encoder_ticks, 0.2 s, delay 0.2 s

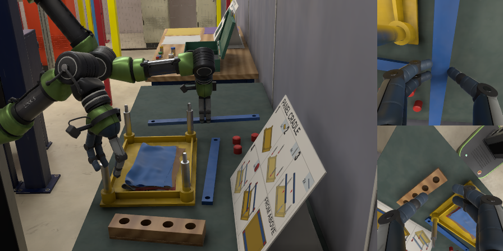R joints 4 -9 135 -22 -92 -152, 414 -287 189, 0 0 -100, -77 64 0, 41, tips 0 -30 145, 12 29 147, -12 29 146. L joints 0 26 70 -40 -96 -92, 621 289 70, 0 0 -100, -3 100 0, 24, tips 0 21 144, 12 -21 146, -12 -21 146. Torso joints 717. Base. Camera 671 -1145 668, -7 91 -40, 100 6 -4
2096,1946,3584,1799,1006,316,41,0,-30,145,12,29,147,-12,29,146,2045,2339,2849,1591,958,1000,24,0,21,144,12,-21,146,-12,-21,146,717,0,0,2048

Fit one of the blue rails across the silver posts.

2096,1946,3584,1799,1007,316,42,0,-29,146,12,29,147,-12,29,146,2049,2346,2961,1577,869,916,10,0,2,137,12,-5,141,-12,-6,140,717,0,0,2048
